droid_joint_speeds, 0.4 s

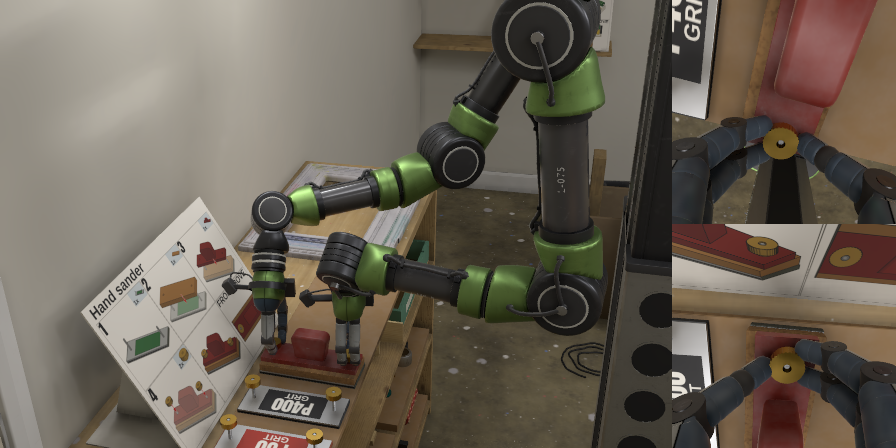R joints -32 26 59 38 -73 104, 522 129 922, 0 -1 -100, 19 -98 1, 16, tips 0 -17 144, 12 17 146, -12 16 146. L joints -6 -15 108 38 -82 105, 378 125 922, 0 1 -100, 18 -98 -1, 17, tips 0 17 144, 12 -17 146, -12 -16 146. Torso joints 794. Base. Camera 36 1272 1781, 27 -85 -45, -96 -28 -3

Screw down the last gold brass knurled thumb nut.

[-0.13, -0.18, 0.27, -0.71, 0.58, 1.48, 0.99, 0.000, -0.012, 0.005, 0.000, 0.011, 0.004, 0.000, 0.011, 0.003, -0.05, 0.22, -0.20, -0.09, -0.79, -0.96, 0.98, 0.000, 0.014, 0.005, 0.000, -0.011, 0.004, 0.000, -0.012, 0.005, 0.000, 0.000, 0.000, 0.000]
